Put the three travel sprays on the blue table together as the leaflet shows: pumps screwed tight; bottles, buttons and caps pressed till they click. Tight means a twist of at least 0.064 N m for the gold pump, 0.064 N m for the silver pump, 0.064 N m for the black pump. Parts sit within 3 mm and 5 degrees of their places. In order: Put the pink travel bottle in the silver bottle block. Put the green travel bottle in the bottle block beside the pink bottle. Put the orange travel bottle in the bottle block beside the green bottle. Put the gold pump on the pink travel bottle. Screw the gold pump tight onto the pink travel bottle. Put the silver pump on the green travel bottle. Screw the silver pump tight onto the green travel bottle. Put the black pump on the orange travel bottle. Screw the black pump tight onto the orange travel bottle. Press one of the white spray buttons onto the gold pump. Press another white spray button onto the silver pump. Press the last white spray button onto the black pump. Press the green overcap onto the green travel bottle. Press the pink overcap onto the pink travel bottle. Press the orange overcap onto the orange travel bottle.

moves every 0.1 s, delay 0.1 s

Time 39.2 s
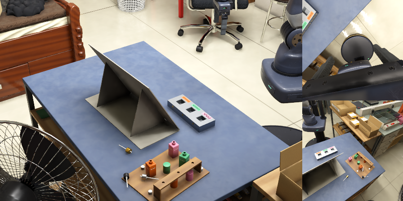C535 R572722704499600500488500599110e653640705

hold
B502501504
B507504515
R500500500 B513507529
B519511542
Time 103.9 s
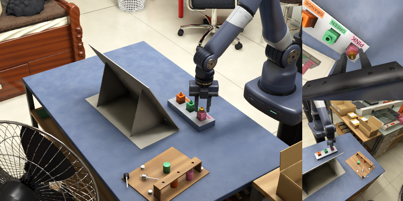C535 R548770619500600500600500505034e597650647

R494473492500488502500
R484482478500491504500
R474498463501487507500
R469507455501484509500
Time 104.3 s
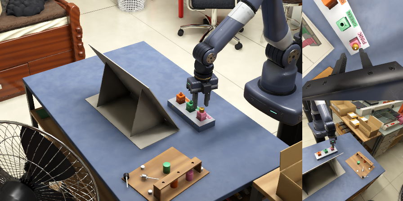C535 R544762614497600500594503535037e600649647

R469508454501483509500
R469508454502483509500
R469507455502484509500
R469507455502484509500
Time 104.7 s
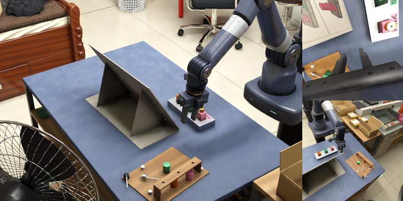C535 R530766594484599501581512558037e592657635

R468507455503484510500
R468507455504484510500
R469507455504484509500
R469507455505484509500
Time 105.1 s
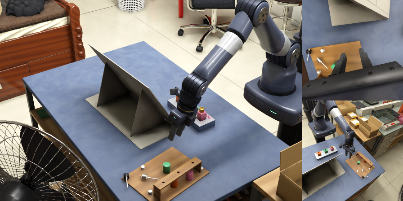C535 R516769574471596501562518576037e585668622

R469506455505484510500
R469506455506484510500
R469506456506485509500
R474506463505488508500
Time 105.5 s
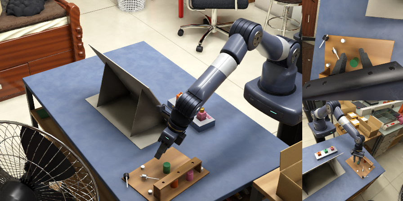C535 R502772554458591501539517590037e580686610

R480504472504490507500
R489501485502494504500
hold
R499499501
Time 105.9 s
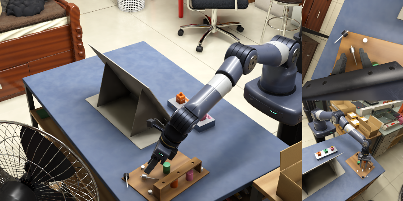C535 R493774541451587500524514596037e577703603

hold
R499501501
R494510501
R489519501500501500500
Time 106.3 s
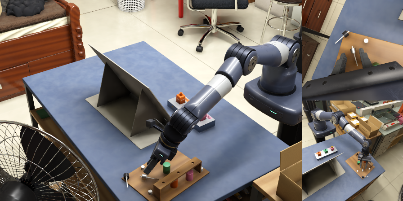C535 R493774541450587500524514596037e576703603

R489521501
R491516501
R495508501
hold
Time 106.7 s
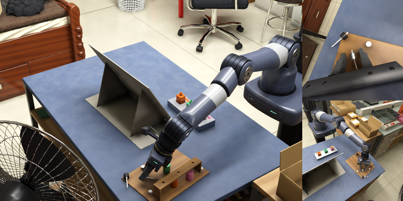C535 R488782541450587501525514596037e573714602

hold
R501499501500500500463
hold
hold
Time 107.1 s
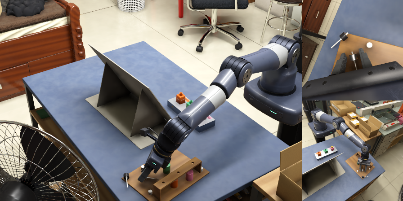C535 R488783541450587501525514596032e573715602

hold
R500499501
hold
hold
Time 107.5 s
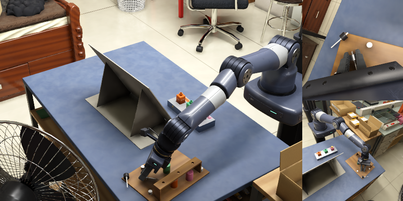C535 R488783541450587501525514596019e573715602

hold
R501483501500499500500
R504469503
R515472508501497500500
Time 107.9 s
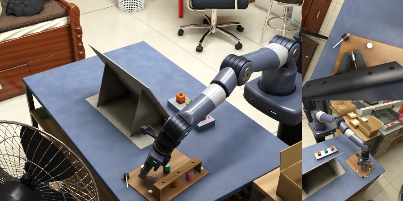C535 R488778541450587500524514596019e573713602

R526483514502494500500
R533487518502493500500
R540492522502493499500
R545497525503492499500
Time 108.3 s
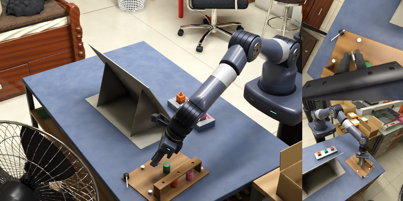C535 R500771547450587498516511598019e580691606

R546499525503492500500
R546499525503492500500
R546499526503492499500
R546500525503492499500
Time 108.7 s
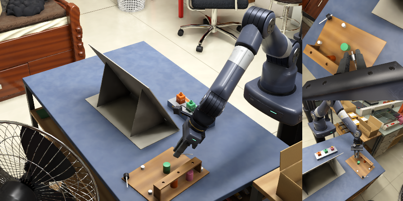C535 R520770557450586495503507600019e590672613

R545502525503492500500
R545505525503492500500
R543511524503492500500
R538517520503492500500
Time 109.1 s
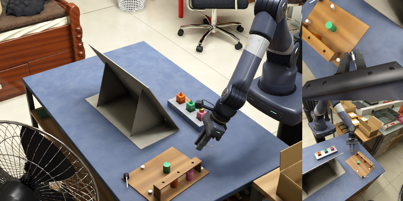C535 R540772568451587492490503599019e601661619

R528521515502493500500
R517518510501496500500
R507510505501498499500
hold
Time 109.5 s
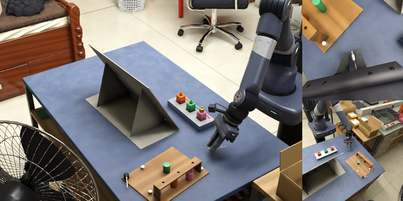C535 R551780573451587491482500598019e604660619

R500500501
hold
hold
R500503501
R500507501
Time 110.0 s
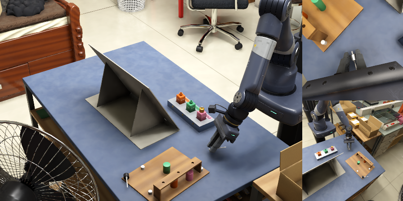C535 R551781573452587491481500598019e604660619

R500509501
R500508500500500501517
R500504501
R500501501
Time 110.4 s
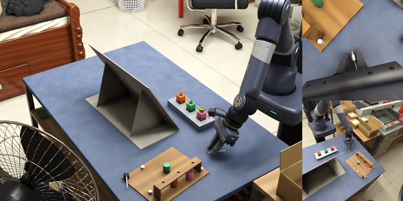C535 R551785573451587491481500598025e603662616

hold
hold
hold
R499488501500500499500
R497478501500500497500
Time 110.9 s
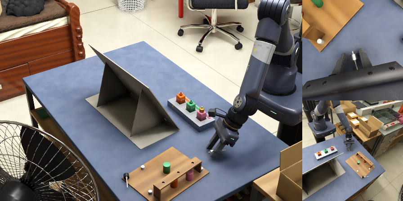C535 R551785573451587491481500598036e603663616

R497482501501500492500
R499492501503500486500
R500497500503500483500
R500498500503500483500
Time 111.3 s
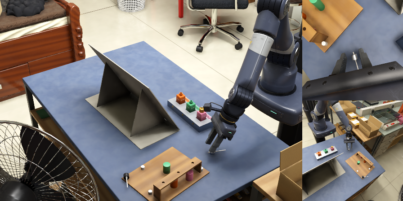C535 R550778573462592493481500598036e602659621

R500498500503500483500
R500498500503500483500
R500498501503500483500
R500498501503500483500
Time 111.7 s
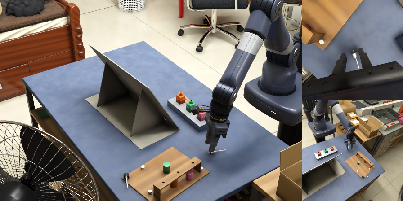C535 R550778573487599497482500598036e596662622

R500498501503500484500
R500497500503500484500
R500496500503500483500
R499496501503500484500
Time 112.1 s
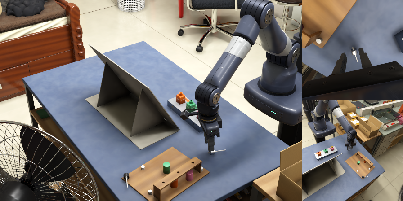C535 R550777573512599502481500598036e589668620

R499497501503500487500
R500498502502500490500
R501499501501500494500
hold
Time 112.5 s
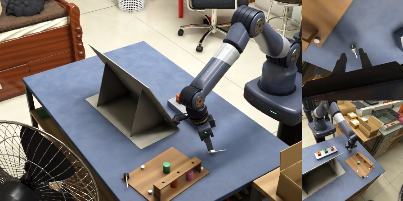C535 R550776573532595506481500598036e582675618

hold
R500499501
R500501501
R504511503500500501500
R508521504500499502500
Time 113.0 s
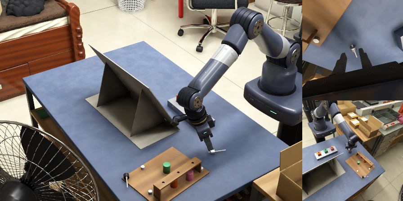C535 R550776573534594506481500598036e581676618

R509521504
R507516503
R504509502
R502503501
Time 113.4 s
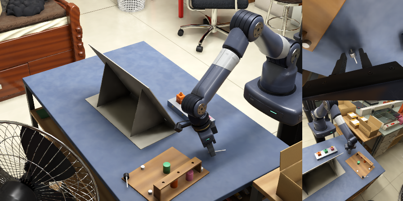C535 R553784574532595506481500598036e581677616

hold
R501499501500500500464
hold
R500499501
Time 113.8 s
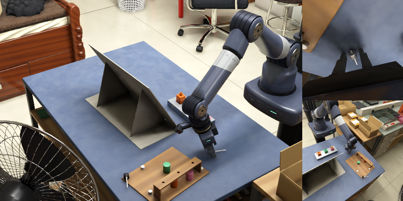C535 R553785574532594507481500598034e581677616

hold
hold
hold
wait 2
R500485502499500500500
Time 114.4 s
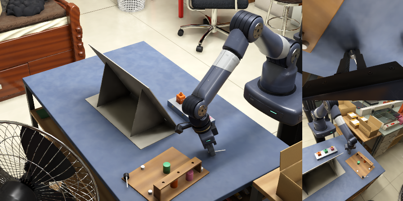C535 R553785574532594507481500598019e581677616

R500471503497499501500
R499468505492496503500
R497473507487493504500
R496475509485491506500
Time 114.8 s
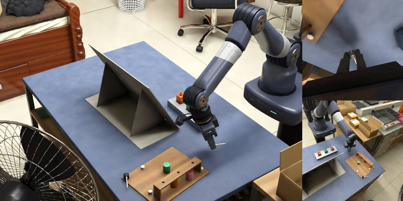C535 R553776575530595502478505597019e584671621

R496475510486491506500
R497476511486491507500
R496476512486491507500
R496477514486491508500
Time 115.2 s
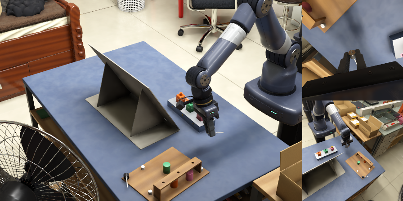C535 R551766579522596484463523590019e591659632

R495479515486491508500
R495482517486492508500
R495485519487492509500
R494487521487492510500
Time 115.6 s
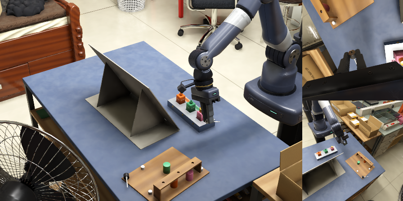C535 R549757585513593466448536578019e597651643

R494489522487492510500
R494491523487492510500
R494494524488492511500
R494496524488492511500
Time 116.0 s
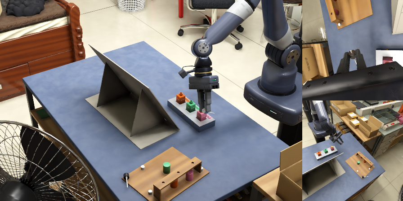C535 R547752595504586449434540563019e602647652

R494497524488493512500
R494498524488493512500
R494497524489493512500
R494497525489493513500
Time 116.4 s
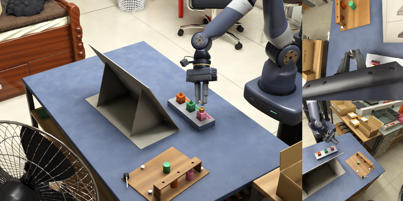C535 R544751605496575434421538548019e602646659

R495498524489494514500
R494498524489495514500
R494498524489495514500
R494499525489495514500
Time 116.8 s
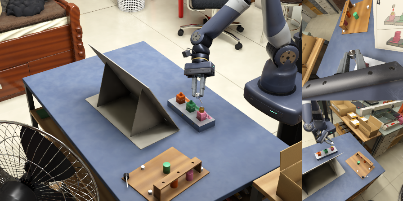C535 R542750616489562422410527535019e599647665

R494500525490495514500
R495502524490496514500
R495504522490497514500
R496507518491497513500
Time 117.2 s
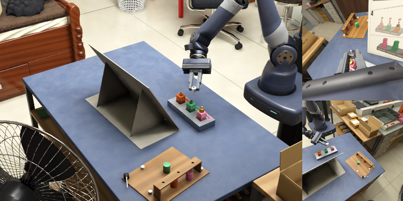C535 R539750627483546413404511525019e591651673

R497508512494498510500
R499505506497499505500
hold
hold
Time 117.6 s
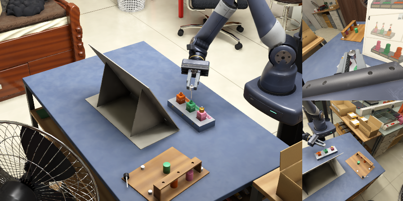C535 R538752633480534408402499521019e583656679

R500500500500500500500
R500501500
R500507500
R501514500
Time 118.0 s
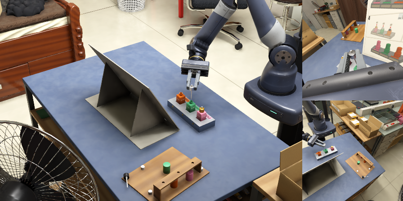C535 R538753633480534408402499521019e583656679

R501518500
R500520500
R500521501
R500519500
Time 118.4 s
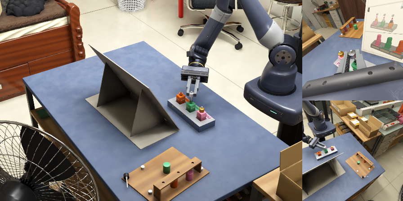C535 R538761633480534408402499521019e577661680

R501512500
hold
hold
R500499500
hold
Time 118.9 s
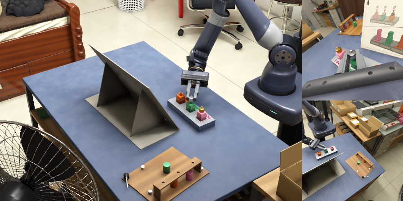C535 R538766633480534408402499521019e572665682

hold
hold
hold
R500500500
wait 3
R501501500
R501502500
R500503500
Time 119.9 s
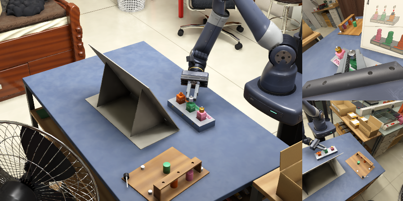C535 R538766633480534408402499521019e572665682

R500503500
R501504500
R501504500
R501505500
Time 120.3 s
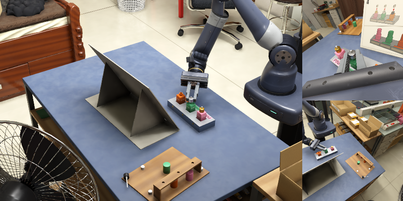C535 R537767633479533408402499521019e571666682

hold
hold
R501502500
R501499500
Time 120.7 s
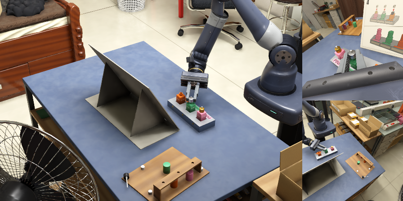C535 R537767633479532408402499521019e570667682

R502500500
R501502500
R500503500
R500505500
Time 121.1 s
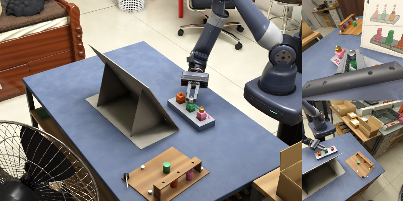C535 R538767633480533408402499521019e571666682

hold
hold
hold
R500498500
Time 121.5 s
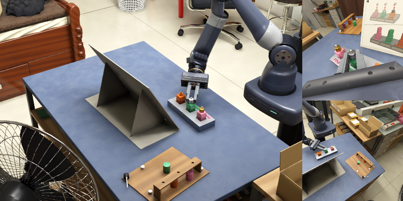C535 R538768633480533408402499521019e570667682

R500495500
R500496500
R500498500
R500499500
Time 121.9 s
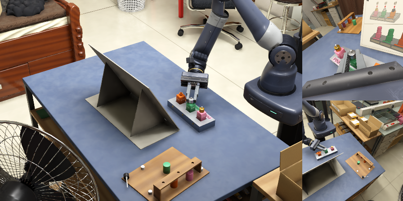C535 R538768633480535408402499521019e571666682

R500503500
hold
hold
R500501500500500500512
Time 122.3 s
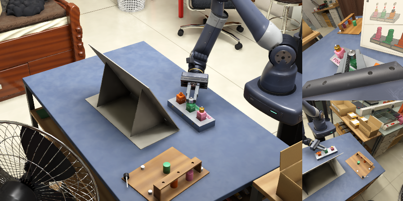C535 R538768633480534408402499521019e570667682

hold
hold
hold
R501500500501500501500
R501499500506500501500
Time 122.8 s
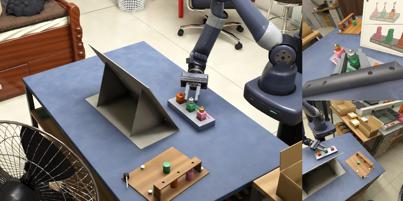C535 R537768633480534408402499521031e570667682

R500498500511499502500
R501497500515497502500
R501498500518496502500
R500499500518496503500
